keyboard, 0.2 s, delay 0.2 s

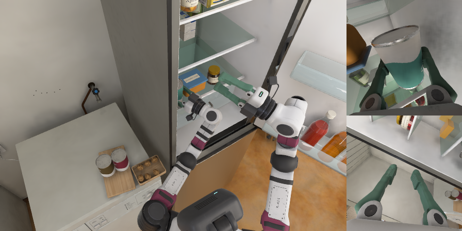R 142 481 489, -83 -19 53, -8 97 22, 36. L 5 771 733, -78 -8 62, -62 0 -78, 74. Camera 1145, 0 79 61, 100 0 0

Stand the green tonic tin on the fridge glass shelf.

L> a5 f12 w7 e4 x9
